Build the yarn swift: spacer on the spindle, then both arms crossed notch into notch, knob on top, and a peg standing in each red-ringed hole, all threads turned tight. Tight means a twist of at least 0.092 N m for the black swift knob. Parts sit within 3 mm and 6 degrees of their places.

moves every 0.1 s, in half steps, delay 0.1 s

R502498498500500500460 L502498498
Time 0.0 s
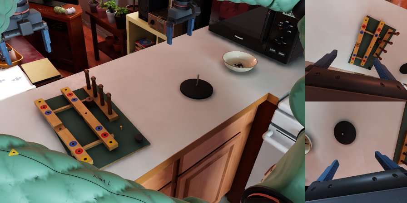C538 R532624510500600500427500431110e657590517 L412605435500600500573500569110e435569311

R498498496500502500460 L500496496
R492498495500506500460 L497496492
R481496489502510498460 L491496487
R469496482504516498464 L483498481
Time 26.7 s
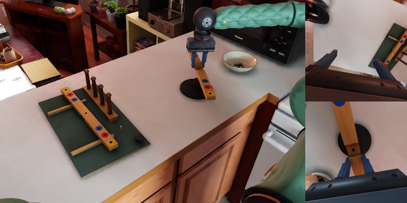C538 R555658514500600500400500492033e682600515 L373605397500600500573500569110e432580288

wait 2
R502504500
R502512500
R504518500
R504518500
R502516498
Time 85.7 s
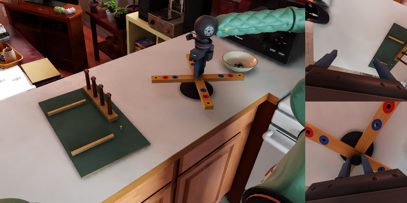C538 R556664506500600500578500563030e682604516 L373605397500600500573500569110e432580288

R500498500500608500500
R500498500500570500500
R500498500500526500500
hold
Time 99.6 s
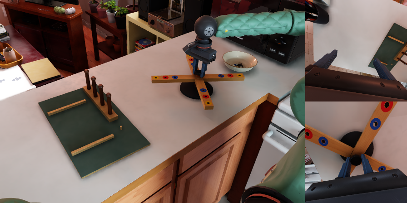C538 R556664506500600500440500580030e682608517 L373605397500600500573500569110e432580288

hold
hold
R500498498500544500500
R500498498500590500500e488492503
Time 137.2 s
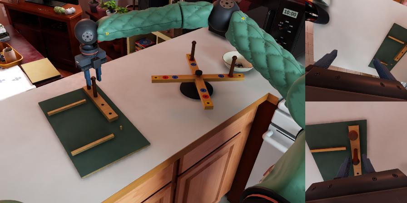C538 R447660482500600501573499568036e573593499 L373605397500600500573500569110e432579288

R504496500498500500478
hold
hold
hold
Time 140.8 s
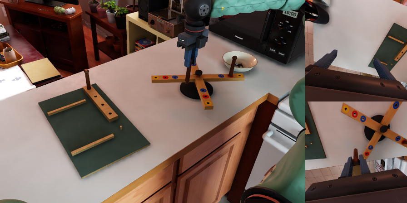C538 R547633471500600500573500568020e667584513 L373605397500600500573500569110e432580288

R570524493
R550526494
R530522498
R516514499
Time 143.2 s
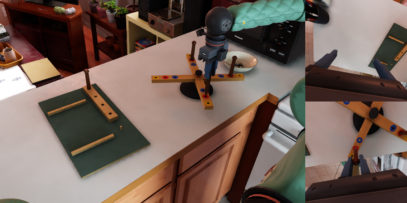C538 R559643470502600501573498568020e677592513 L373605397500600500573500569110e432580288

R504510500
R502512500
R502514500e490500503
R502520500
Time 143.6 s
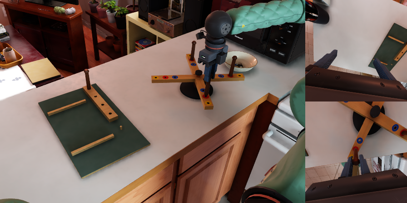C538 R559646470501600501573498568020e677592514 L373605397500600500573500569110e432580288

R504526500
R504528500
R502522500
R502514500
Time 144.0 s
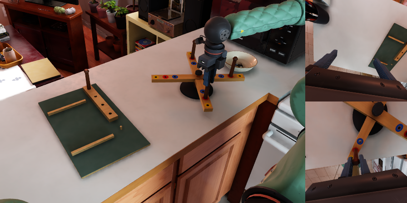C538 R559651470501600501573498568020e676594514 L373605397500600500573500569110e431579288

hold
R504510500
hold
hold
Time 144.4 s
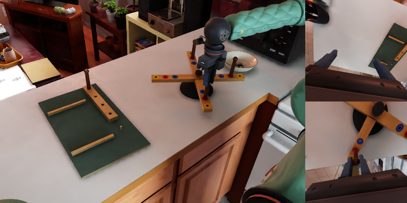C538 R559651470501600501573498568020e676594515 L373605397500600500573500569110e431580288

R504502500
R504494500
R504488500
R504484500
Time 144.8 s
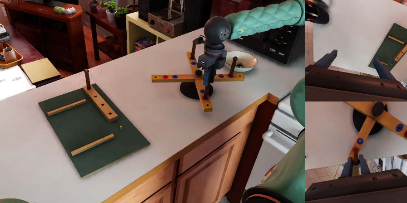C538 R559649470501600501573499568020e676594514 L372605397500600500573500569110e431580288

R504486500
R504492498500500500516
hold
R502498500
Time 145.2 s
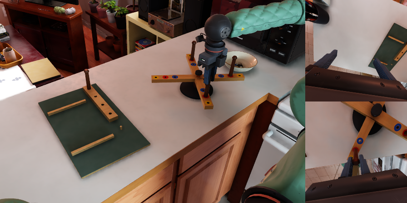C538 R559648470501600501573498568026e677593514 L373605397500600500573500569110e432580288

hold
hold
hold
R502488500
R502476500
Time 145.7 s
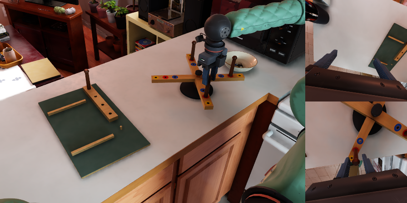C538 R559648470502600501573498568036e676593514 L373605397500600500573500569110e432580288

R500458500e490480495
R490446501
R454450507
R421464514
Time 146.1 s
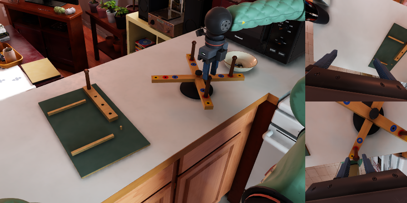C538 R555639471501600501573499568036e673588513 L373604397500600500573500569110e432580288

R397478521500502500500
R389486522e390470504
R391490522
R393490520
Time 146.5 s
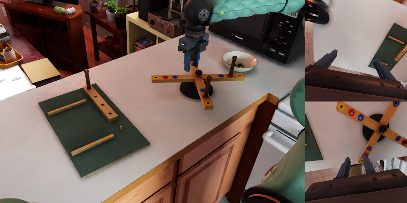C538 R532635476502600500574498567036e652582514 L372605397500600500573500568110e431580288

R393492522
R393494522e391494496
R389496522e387494490
R389498522e387500488
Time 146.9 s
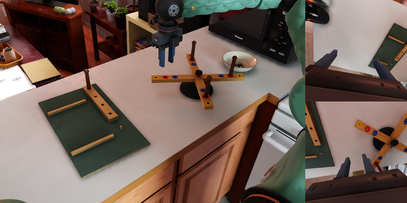C538 R509634480502600500574498568036e631579513 L373605397500600500573500569110e432579288

R391498522500502502500e391506486
R393498522e391510484
R391500524e386512478
R391500524
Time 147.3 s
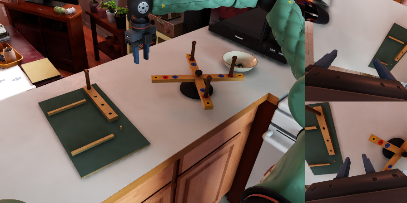C538 R488635484502600500574499567036e610579509 L372605397500600500573500569110e432579288

R391502522
R391504522500500504500
R391508522
R395512524
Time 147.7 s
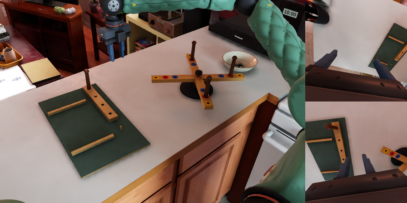C538 R465636489501600499574500567036e589583503 L372605397500600500573500569110e432579288

R399518521
R403524521502502502500
R423532516
R447536512
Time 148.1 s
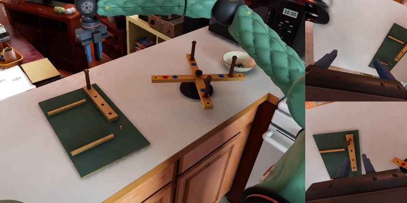C538 R443641494501600500575500566036e569589495 L372605397500600500573500569110e432579288

R475532508
R492522505
R500510502
hold
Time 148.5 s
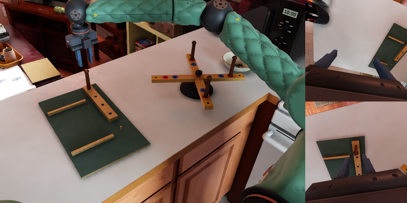C538 R437647495500600500575500566036e566593494 L373605397500600500573500569110e432579288

hold
hold
hold
hold
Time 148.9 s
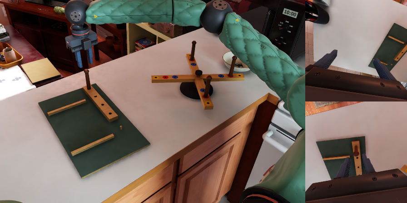C538 R437648495500600500575500566036e565593494 L372605397500600500573500569110e432579288

hold
hold
R506496500
hold
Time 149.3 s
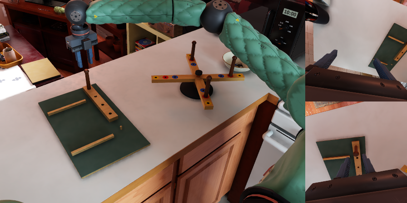C538 R437647495500600500575500566036e566593494 L373605397500600500573500569110e432579288

hold
R504496500
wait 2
R504504500e477510488
R502512500e477516490
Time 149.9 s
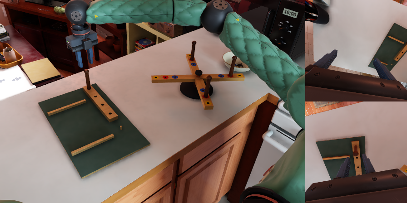C538 R437648495500600500575500566036e566592494 L373605397500600500573500569110e432579288

R502524498
R502536500
R502542500
R502538500
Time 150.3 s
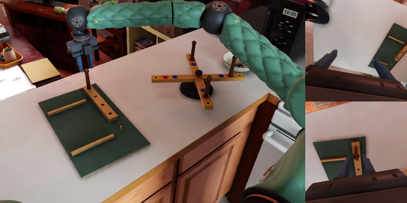C538 R437655495500600500575500566036e565595495 L372605397500600500573500569110e432579288

R504528500
R504518500
hold
R504500498
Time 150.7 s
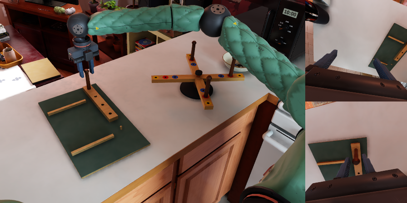C538 R437660495500600500575500566036e565597496 L373605397500600500573500569110e432579287

R504496500500500500478
hold
hold
hold
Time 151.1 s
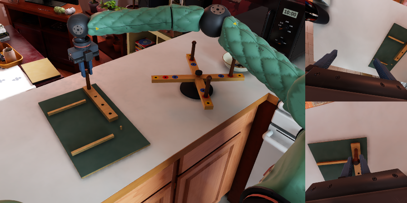C538 R437660495501600500575499566020e565597496 L373605397500600500573500569110e432579288

hold
R504496500500500500492
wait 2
R502494498
R502488500
R504474500
R506460500
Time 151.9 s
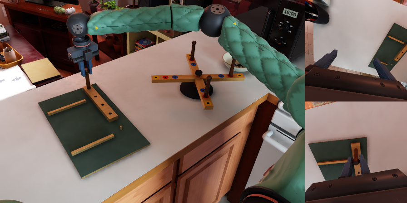C538 R437657495501600500575499566020e565597495 L372605397500600500573500569110e432579287

R512442499
R520426501
R538420503
R555420506498500500490
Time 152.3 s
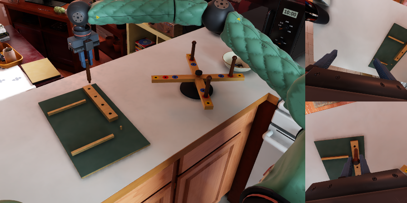C538 R441644495500600500575499566020e569590495 L372605397500600500573500569110e432579288

R575428509
R589440510e562472524
R601458511500500500500
R605470510
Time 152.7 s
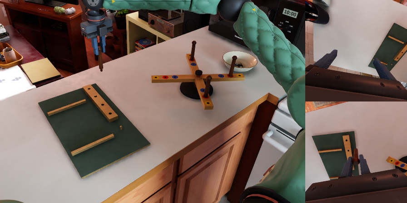C538 R458632497500600500575500566020e586582502 L373605397500600500573500568110e432579288

R607480510
R611488510
R609494510
R611498510
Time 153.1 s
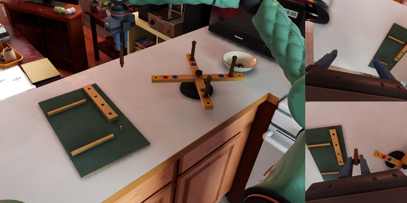C538 R480630499500600500575500566020e608580509 L373605397500600500573500569110e432579288

R611500510e586506524
R609504510
R607508510
R603514511
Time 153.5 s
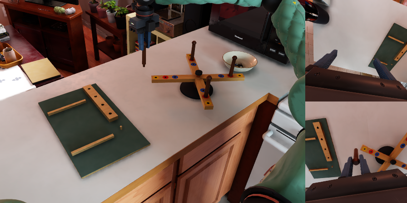C538 R502631501500600500575500566020e629581514 L373605397500600500573500569110e432579288

R593520509
R577526506
R554528504
R534526504
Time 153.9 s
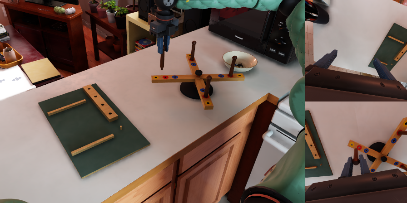C538 R519637503500600500575500566020e644586516 L373605397500600500573500569110e432580288

R518520501
R508510499
hold
R504498500
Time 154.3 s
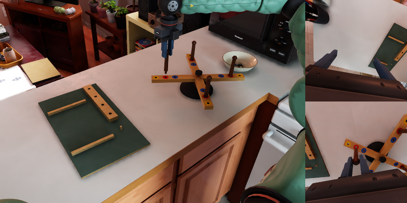C538 R520640503500600500575500566020e646588517 L372605397500600500573500569110e432580288

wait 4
R502498500
Re486498499
R502498500
hold
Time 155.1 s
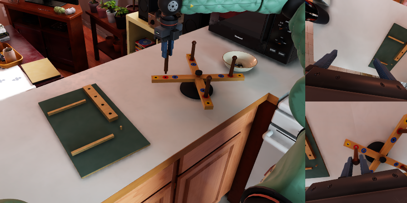C538 R520640503500600500575500566020e646587517 L373605397500600500573500569110e432580288

hold
hold
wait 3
R504506500
R504514500
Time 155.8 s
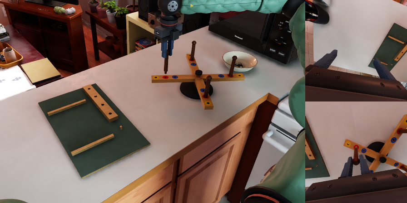C538 R520641503500600500575500566020e646587517 L373605397500600500573500569110e432580288

R504518502
R504514502
R504512500
R504512500
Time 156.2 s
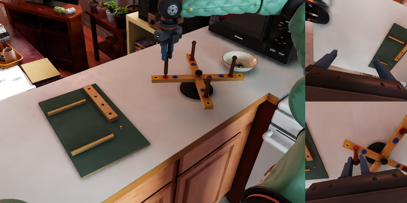C538 R520644503500600500575500566020e646589517 L373605397500600500573500569110e432580288

R502512500
R502514500
R502520500
R504528500
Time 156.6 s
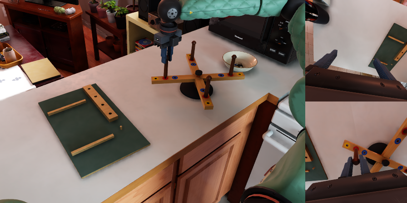C538 R520648503500600500575500566020e646591518 L373605397500600500573500569110e432580288

R504528500
R504522500
R504514500
hold
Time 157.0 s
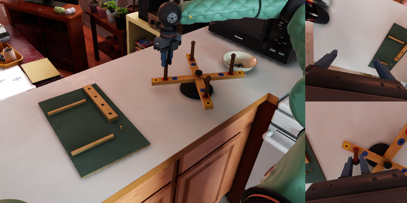C538 R520651503500600500575500566020e646592519 L373605396500600500573500569110e432580288

hold
hold
R504504502
R504496500
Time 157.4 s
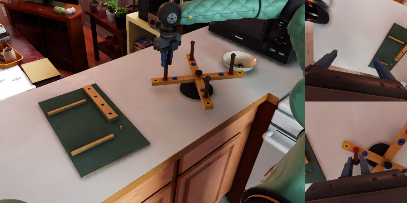C538 R520651503500600500575500566020e646592519 L373605397500600500573500569110e432580288

R504488500e488494499
R504484500
R504486500
R504490498500500500516
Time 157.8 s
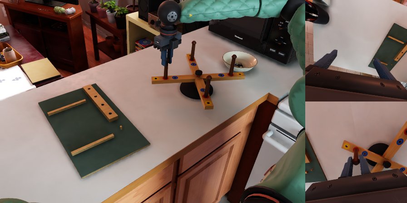C538 R520649503500600500575500566020e646591518 L372605397500600500573500569110e432580288

hold
R502498500
hold
hold
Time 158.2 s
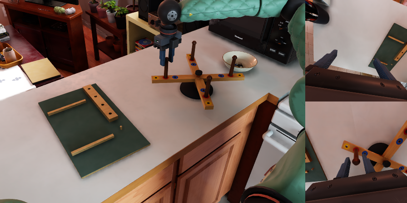C538 R520649503501600500575500566036e646591518 L372605397500600500573500569110e432579288

hold
R504490500
R504480500
R504464500
R502450500
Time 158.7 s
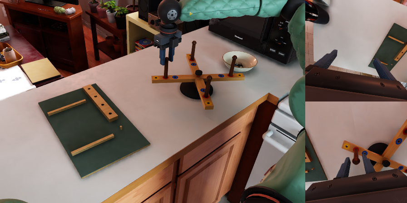C538 R520646503501600500575500566036e646589518 L373605397500600500573500569110e432579288

R496434496
R487422493e471468488
R467422484
R446428476
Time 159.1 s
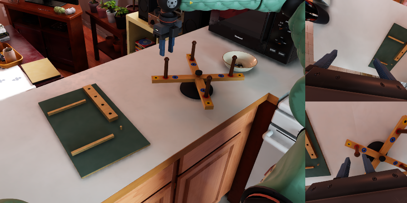C538 R518632502500600500575500566036e642583515 L373605397500600500573500569110e432579288

R434448471
R432464471
R440476474
R454484479500500502500e437490487
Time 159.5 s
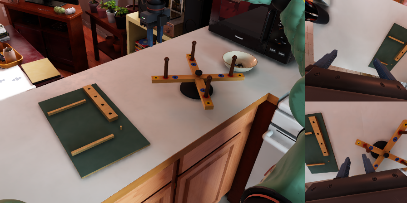C538 R502622496501600500575500566036e628578512 L372605397500600500573500569110e432579288

R471490484
R483492491
R494496496
hold
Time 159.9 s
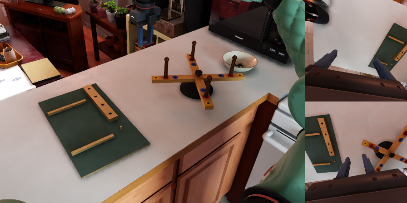C538 R497621494500600500575500566036e623576510 L373605397500600500573500569110e432579288

hold
hold
hold
hold
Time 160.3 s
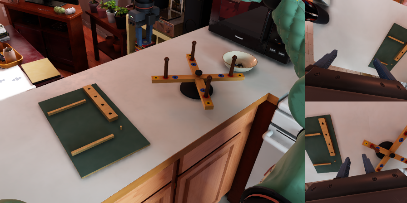C538 R497621494500600500575500566036e623576510 L372605397500600500573500569110e432579288

R504496500
hold
hold
hold
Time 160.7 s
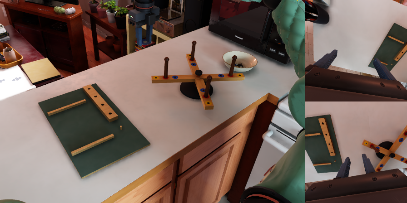C538 R497621494500600500575500566036e623576510 L373605397500600500573500569110e432579288

hold
hold
hold
hold
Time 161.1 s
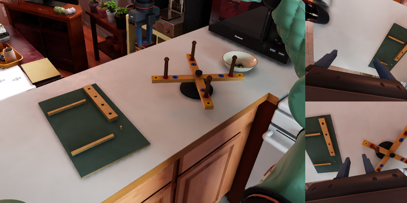C538 R497621494500600500575500566036e623576510 L373605397500600500573500569110e432579288

done
